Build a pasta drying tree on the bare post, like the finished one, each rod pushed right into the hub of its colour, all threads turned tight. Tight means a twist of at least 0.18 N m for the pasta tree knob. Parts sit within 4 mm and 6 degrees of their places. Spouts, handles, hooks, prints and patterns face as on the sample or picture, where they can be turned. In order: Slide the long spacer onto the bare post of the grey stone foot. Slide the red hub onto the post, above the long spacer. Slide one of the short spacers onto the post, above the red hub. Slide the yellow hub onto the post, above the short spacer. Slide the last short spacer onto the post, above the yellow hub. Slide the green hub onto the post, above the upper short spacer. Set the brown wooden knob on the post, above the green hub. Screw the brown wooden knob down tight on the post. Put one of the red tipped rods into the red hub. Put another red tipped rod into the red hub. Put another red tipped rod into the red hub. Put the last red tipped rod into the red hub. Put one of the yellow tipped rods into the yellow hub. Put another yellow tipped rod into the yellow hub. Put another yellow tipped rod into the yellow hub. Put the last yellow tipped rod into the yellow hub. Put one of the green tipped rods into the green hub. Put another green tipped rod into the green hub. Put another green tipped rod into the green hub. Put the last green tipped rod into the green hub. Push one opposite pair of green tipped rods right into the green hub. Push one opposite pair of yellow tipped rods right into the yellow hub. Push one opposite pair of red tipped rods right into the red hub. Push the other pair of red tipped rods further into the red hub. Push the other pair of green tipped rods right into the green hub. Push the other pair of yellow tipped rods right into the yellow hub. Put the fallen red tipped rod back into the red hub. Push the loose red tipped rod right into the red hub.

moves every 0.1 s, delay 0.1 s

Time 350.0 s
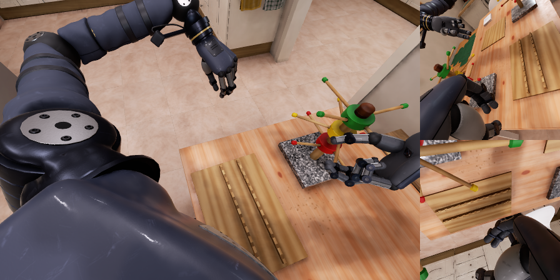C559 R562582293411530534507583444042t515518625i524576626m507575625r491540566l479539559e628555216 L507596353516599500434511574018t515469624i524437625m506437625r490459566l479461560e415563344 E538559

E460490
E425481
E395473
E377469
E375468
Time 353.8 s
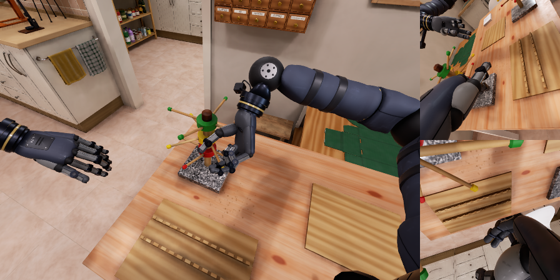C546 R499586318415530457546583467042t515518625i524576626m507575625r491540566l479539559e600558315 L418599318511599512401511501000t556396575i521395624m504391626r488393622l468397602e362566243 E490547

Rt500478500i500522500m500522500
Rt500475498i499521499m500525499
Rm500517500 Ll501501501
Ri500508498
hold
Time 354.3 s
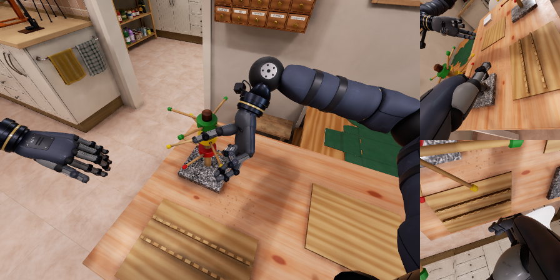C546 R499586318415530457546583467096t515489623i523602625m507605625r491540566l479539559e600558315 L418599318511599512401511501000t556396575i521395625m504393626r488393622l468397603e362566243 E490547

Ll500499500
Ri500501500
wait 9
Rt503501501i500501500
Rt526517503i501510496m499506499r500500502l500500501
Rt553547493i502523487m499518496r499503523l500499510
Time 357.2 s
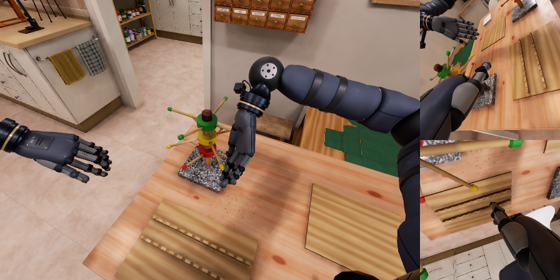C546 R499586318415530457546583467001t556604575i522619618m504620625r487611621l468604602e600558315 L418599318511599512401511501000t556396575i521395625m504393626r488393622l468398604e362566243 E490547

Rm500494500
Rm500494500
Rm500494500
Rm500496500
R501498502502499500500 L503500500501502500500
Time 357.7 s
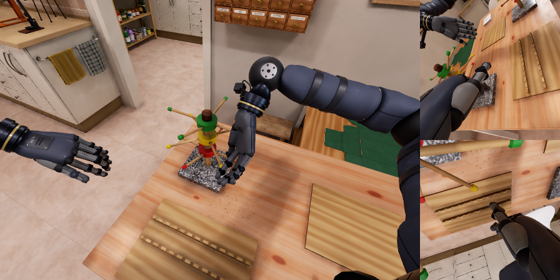C546 R499586318415530457546583467000t556604575i521606624m504608626r487607621l468603603e600558315 L418599318511599512401511501000t556396575i521395625m504393626r488393622l468398604e362566243 E490547

R503492507507497500500 L508500502502505501500
R506484516511495501500 L515500504504510502500
R510473529515494502500 L523500506507515502500
R514467539517493502500 L528501507509519502500
R515467544516492502500 L531500507510521502500
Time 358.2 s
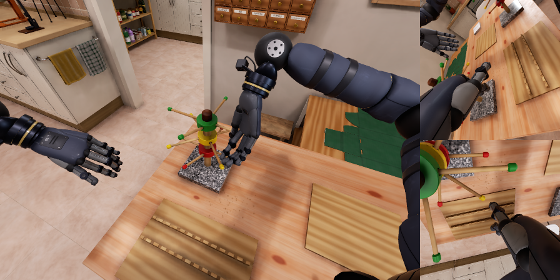C546 R503577328418537456546588488000t556604575i521606624m504607626r487607621l468603603e600554316 L426599320512598518402508520000t556396575i521395625m504394626r488393622l468398604e364569249 E490547

R514472548516492503500 L532500508510521502500
R513478551517492503500 L531500508510521501500
R512485553518493503500 L531499508510521501500
R510492555521493502500e491490504 L531499508510520502500
R509500554523493501500 L531498508511520502500
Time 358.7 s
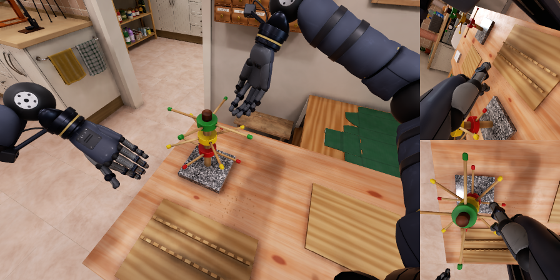C546 R511565355423547458541588523000t556604575i521606624m504607626r487607621l468603603e595547319 L444599325518593531418497558000t556396575i521395625m504394626r488393622l468398604e372574265 E490547

R507507552524493501500 L531498507511521503500
R504513549525493501500 L530498507510521504500
R502519547526494500500 L529498507510520504500e520497527
R500525545526494500500 L528498507510520504500e519495525
R497531543525494500500 L526497507510520504500
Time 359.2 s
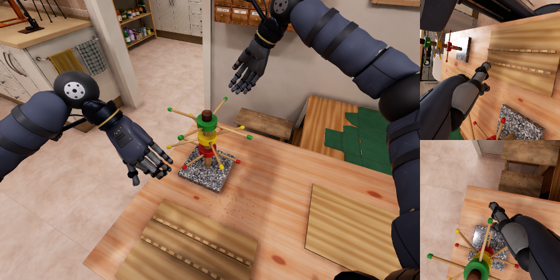C546 R514572383427563473534568565000t556604575i521606624m504607626r487607621l468603603e591548321 L460598329526588540447478582000t556396575i521395625m504394626r488393622l468398604e383575281 E490547

R495537541524494500500e498519501 L526497507510521504500
R492543537523494500500 L525497507510521505500
R489547531520495500500 L525497507510520505500
R485550522516496500500 L523498507510520504500
R481547510511497500500 L521498508510520504500
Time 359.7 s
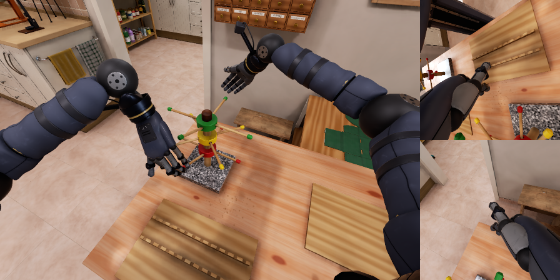C546 R510593404430571492525535590000t556604575i521606624m504607626r487607621l468603603e588559322 L475596333536582544485459590000t556396575i521395625m504394626r488393622l468398604e395572294 E490547

R480536495506499500500 L519499508509519504500
R482522486502500501500e500508499 L516499508507516503500
R489510487 L510500506505510502500
R494503492 L505501504503505501500
R497501496
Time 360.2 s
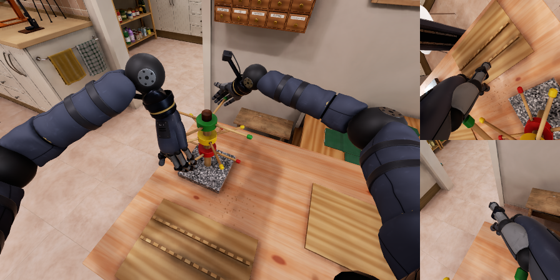C546 R502606402430571496523528593000t556604575i521606624m504607626r487607621l468603603e586566322 L483596337544579543512447584000t556396575i521395625m504394626r488393622l468398604e405569301 E490547

hold
L500500500500500500500
hold
L500500500
L501501502
L502502504
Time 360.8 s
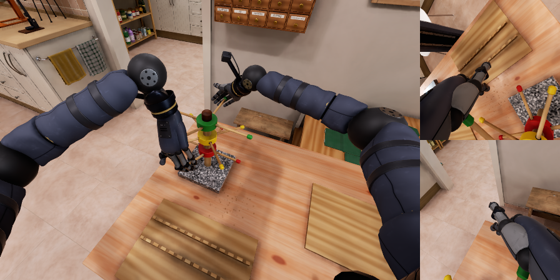C546 R501607401430571496523528593000t556604575i521606624m504607626r487607621l468603603e586567322 L484596338544579543514446583000t556396575i521395625m504394626r488393622l468398604e406569301 E490547

L503503506
L504504506
L504504507
L504503507
L504503506
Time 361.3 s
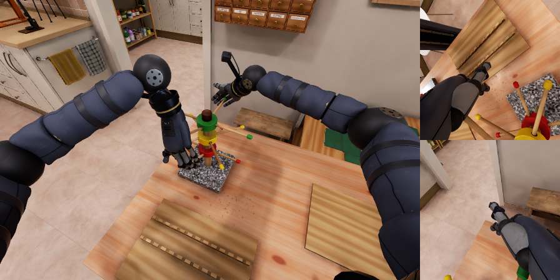C546 R501607401430571496523529593000t556604575i521606624m504607626r487607621l468603603e586567322 L485598341544579543514446583000t556396575i521395625m504394626r488393622l468398604e408569302 E490547

L503503505
L502502504
L502501503
L501501502
L501502502501500500500
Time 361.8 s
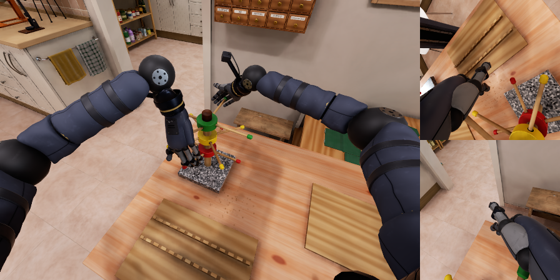C546 R501607401430571496523528593000t556604575i521606624m504607626r487607621l468603603e587567322 L487599344544578543514446583000t556396575i521395625m504394626r488393622l468398604e410570303 E490547

L501504502504499498500
L501506502506499497500
L501507502507500496500
L501506502507500496500
L501506502507499496500
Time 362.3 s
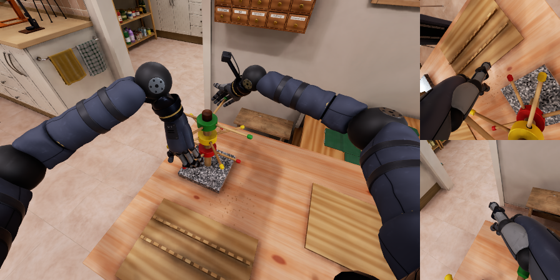C546 R501607401430571496523528593000t556604575i521606624m504607626r487607621l468603603e587567322 L487601344548572550511439578000t556396575i521395625m504394626r488393622l468398604e407572301 E490547

L501506502507499496500
L502506502507499496500
L502506502507499496500
L501505503507499496500
L501505503507500496500
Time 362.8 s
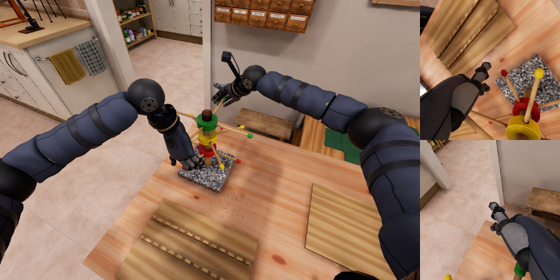C546 R501607401430571496523528593000t556604575i521606624m504607626r487607621l468603603e586567322 L488603345552562559505429570000t556396575i521395625m504394626r488393622l468398604e402577297 E490547

L502505503507500497500
L502505502507499496500
L502505502507499496500
L501504502506500497500
L499502498
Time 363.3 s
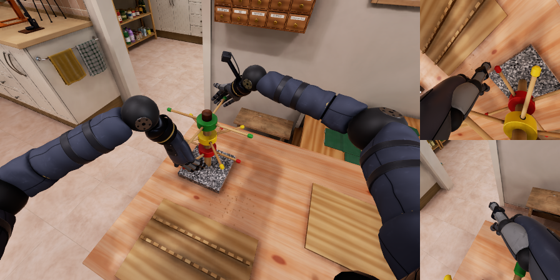C546 R501607401430571496523528593000t556604575i521606624m504607626r487607621l468603603e586567322 L489605346555547569498419558000t556396575i521395625m504394626r488393622l468398604e398581292 E490547

L497501495501500500500
L496501491
L496500491
L497499495
L499500499
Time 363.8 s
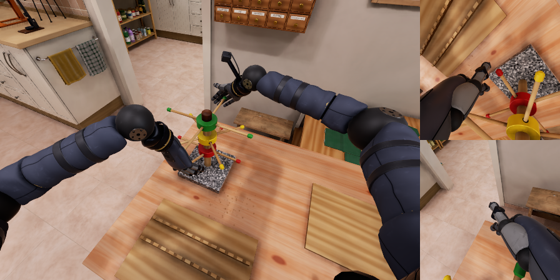C546 R501607401430571495523529593000t556604575i521606624m504607626r487607621l468603603e586567322 L487605343556545570497417555000t556396575i521395625m504394626r488393622l468398604e395582289 E490547

hold
hold
R497500498 L501499501
R495500495 L501499502
R493501493 L501500503
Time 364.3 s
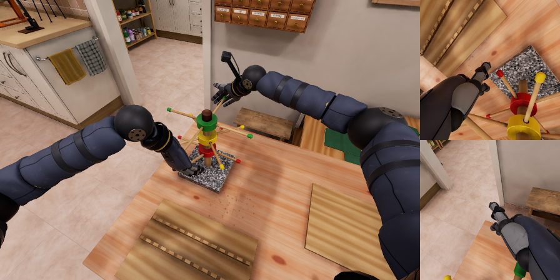C546 R501607401430571496523529593000t556604575i521606624m504607626r487607621l468603603e586567322 L487605343556545570497417556000t556396575i521395625m504394626r488393622l468398604e395582289 E490547

R493501493 L502500504
R494501492 L503499504
R495500491 L502499504
R497500492 L502500504
R497500493 L503500505
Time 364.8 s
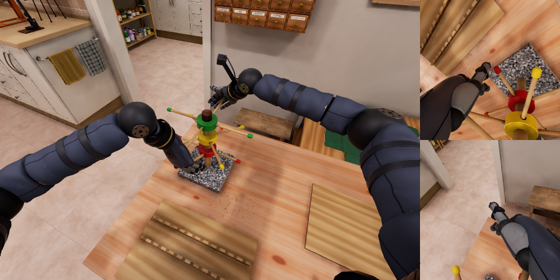C546 R498607397430571496523528593000t556604575i521606624m504607626r487607621l468603603e587567322 L488605345556545570497417556000t556396575i521395625m504394626r488393622l468398604e396582291 E490547

R497500494 L504500505
R497499493 L505500504
R496499491 L507499506
R495499491 L508499507
R494500492 L507499509
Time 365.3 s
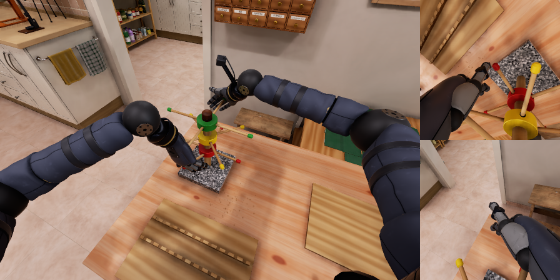C546 R497607394430571495522529593000t556604575i521606624m504607626r487607621l468603603e588567321 L490605346556544570497417555000t556396575i521395625m504394626r488393622l468398604e398582292 E490547

R493501492 L506500510
R493501491 L505500510
R494501491 L504499510
R494500491 L504499511
R494500492 L505499510
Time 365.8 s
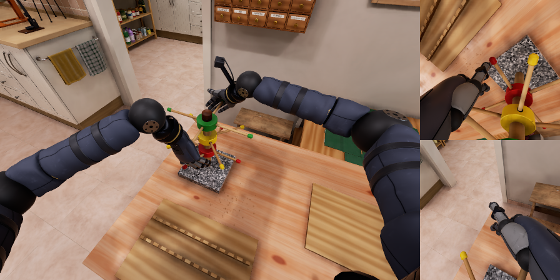C546 R496607391430571494522529593000t556604575i521606624m504607626r487607621l468603603e589567321 L492605349556544570497417555000t556396575i521395625m504394626r488393622l468398604e401582294 E490547

R494501493
hold
hold
R492501495 L502499509499500501500
R490501496 L501498509
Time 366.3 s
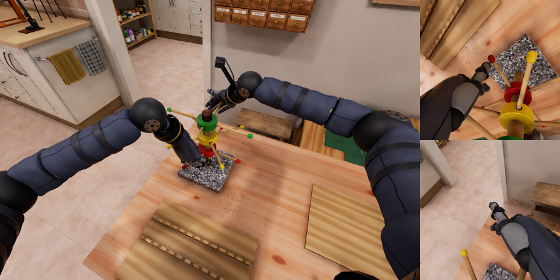C546 R496606390429570493521530593000t556604575i521606624m504607626r487607621l468603603e589567321 L493605349556543570497416555000t556396575i521395625m504394626r488393622l468398604e401582294 E490547

hold
L502499509
hold
hold
R496502497500503499500 L500499503500501502500
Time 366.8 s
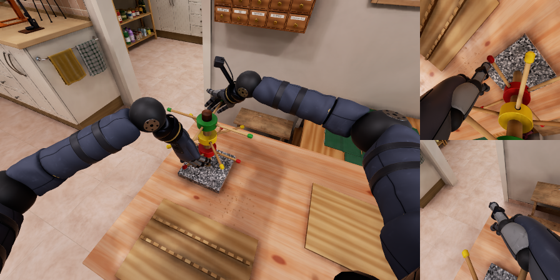C546 R495606390429570493520530593000t556604575i521606624m504607626r487607621l468603603e588568321 L492605350556543571497416554000t556396575i521395625m504394626r488393622l468398604e401582294 E490547

R499501500497504499500 L495498497503502504500
R504501502495506499500 L484495487507504510500
R510499504493506499500 L472490478512505514500
R517498506489506500500e500494501 L466488479515507517500
R521499506486506501500e502493500 L465489486516507519500
